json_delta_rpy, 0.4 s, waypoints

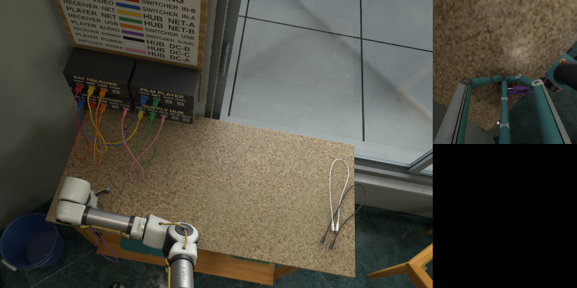R 442 186 13, 5 0 -100, -100 -7 -5, 4, tips 0 -13 199, 6 4 200, -5 1 200. Base. Camera 99 -202 1419, 45 -3 -89, 11 -99 8

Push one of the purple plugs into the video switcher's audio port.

{"arm": {"position": {"x": 0.5, "y": 0.2, "z": -1.0}, "thumb": {"thumb_x": 0.0, "thumb_y": -0.1, "thumb_z": -0.3}, "index": {"index_x": -1.4, "index_y": -2.9, "index_z": -0.3}, "middle": {"middle_x": -0.9, "middle_y": 3.0, "middle_z": -0.2}}}
